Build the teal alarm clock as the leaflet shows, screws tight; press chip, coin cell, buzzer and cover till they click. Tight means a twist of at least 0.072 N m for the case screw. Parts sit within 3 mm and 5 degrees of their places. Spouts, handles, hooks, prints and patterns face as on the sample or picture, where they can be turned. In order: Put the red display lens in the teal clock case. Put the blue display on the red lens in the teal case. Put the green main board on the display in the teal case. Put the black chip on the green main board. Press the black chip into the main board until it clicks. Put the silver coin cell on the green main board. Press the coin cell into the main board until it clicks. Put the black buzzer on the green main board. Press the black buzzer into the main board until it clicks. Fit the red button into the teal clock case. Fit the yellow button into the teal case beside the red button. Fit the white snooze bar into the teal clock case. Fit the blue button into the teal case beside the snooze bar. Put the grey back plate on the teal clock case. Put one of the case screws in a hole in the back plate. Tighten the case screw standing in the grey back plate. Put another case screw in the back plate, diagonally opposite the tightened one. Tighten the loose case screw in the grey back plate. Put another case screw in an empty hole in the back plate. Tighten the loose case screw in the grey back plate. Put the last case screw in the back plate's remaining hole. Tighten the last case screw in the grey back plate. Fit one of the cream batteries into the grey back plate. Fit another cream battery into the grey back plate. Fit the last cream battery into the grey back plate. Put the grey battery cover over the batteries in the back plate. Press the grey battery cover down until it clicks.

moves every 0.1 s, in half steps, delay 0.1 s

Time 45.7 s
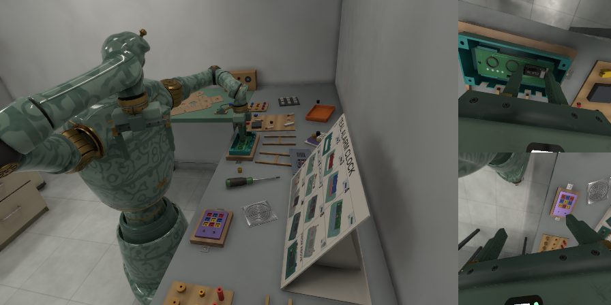C531 R437583399500600500598500519110e394542343 L499640516500600499524501597041e472583584

hold
hold
hold
L499498502500500500460
hold
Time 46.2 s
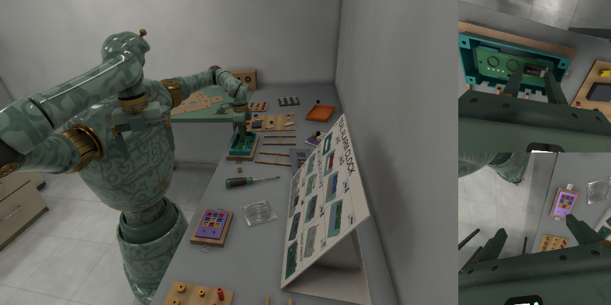C531 R437583399500600500598500519110e394542343 L499639516500600500524500597041e472584583

hold
L498500499
hold
L500502500
L500506500
L497508501
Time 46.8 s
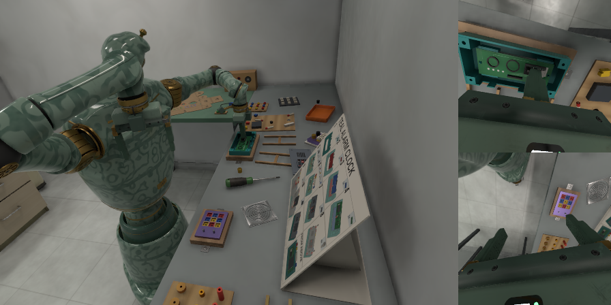C531 R437583399500600500598500519110e394542343 L499640516500600500524500597000e472584583

L499510502
L499514502
L499518502
L499522502
L499522502
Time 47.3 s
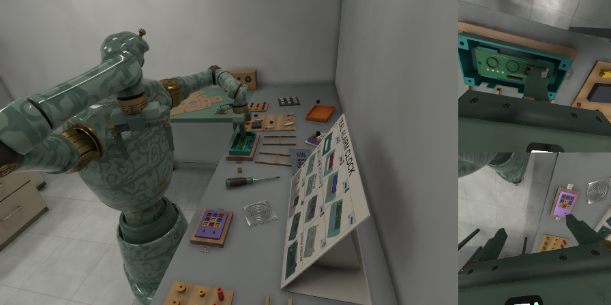C531 R436583399500600500598500519110e394542343 L499641516501600499524501597000e472584583

L499522502
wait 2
L499508502
L502492504502498501500
L516472515
L535456530500494500500
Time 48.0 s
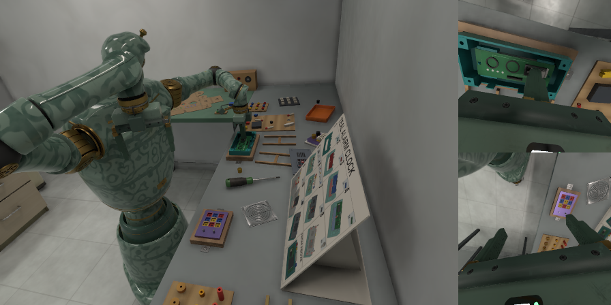C531 R437583399500600500598500519110e394543343 L500640516500600500524500597000e472584583

L555466547500492500500
L574482559500492500531
R500500500 L579494563501492498500
L579500565503492499500
L579500565503494499500
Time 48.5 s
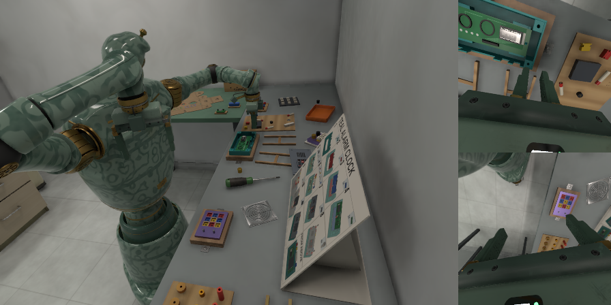C531 R437583399500600500598500519110e393542343 L516633529500600499517501598031e470582585

L579500563501494498500
L579502565501492498500
L579502565501492498500
L580500564501492498500
L580500564503492499500
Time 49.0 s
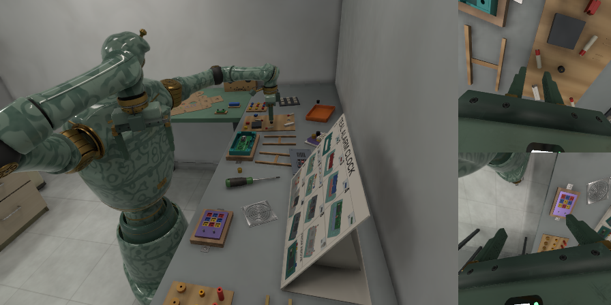C531 R437583399500600500598500519110e393542343 L538633547499600499511501599031e475583581

L579506563503492499500
L574514559501492498500
L556524546502494497500
L536528528504494498500
L518526516503492499500
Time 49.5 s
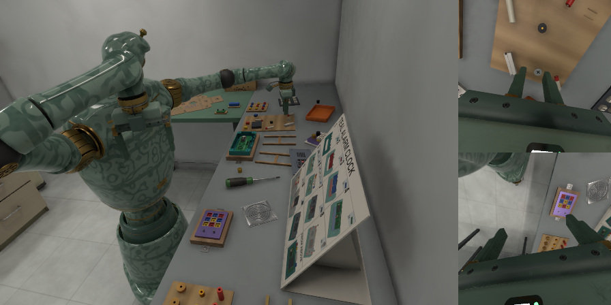C531 R437583399500600500598500519110e393542343 L558636563499600499503501600031e486587570

L507520507501492498500
L502512501
hold
hold
hold
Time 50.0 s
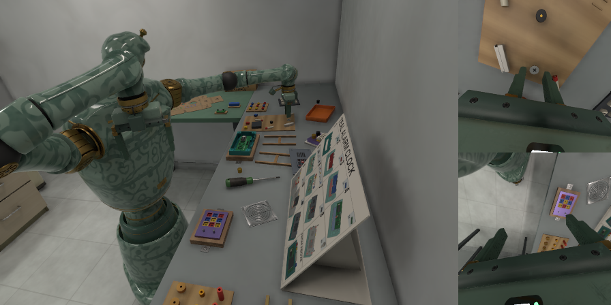C531 R437583399500600500598500519110e393542343 L560641565500600499498501600031e488588567

L502512501
L503526502
L502530501502500501500e505504492
L500526500
L500518500
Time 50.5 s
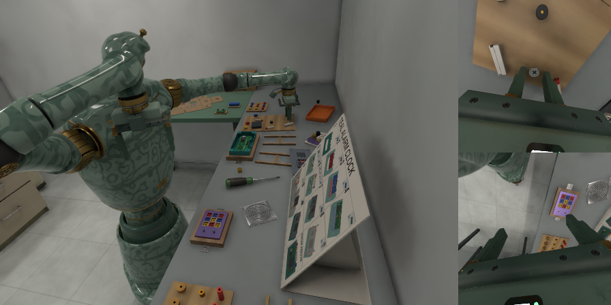C531 R437583399500600500598500519110e393542343 L561645565500600500498500600031e489590566

L498512499
L500506500
hold
hold
L497502501
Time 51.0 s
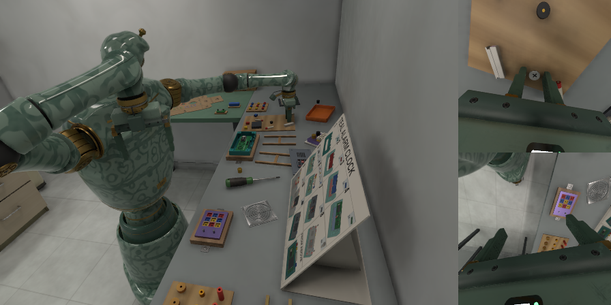C531 R437583399500600500598500519110e393542343 L561648565500600500498500600031e489590566

L497498501
L498496499
hold
hold
L499498502501500498483
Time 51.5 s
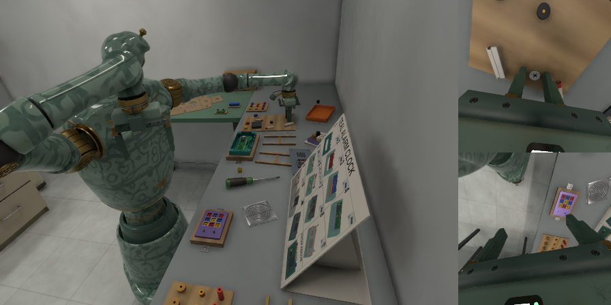C531 R437583399500600500598500519110e393542343 L561648565500600500498500600031e489590566

hold
L499498502500500500500
hold
hold
hold
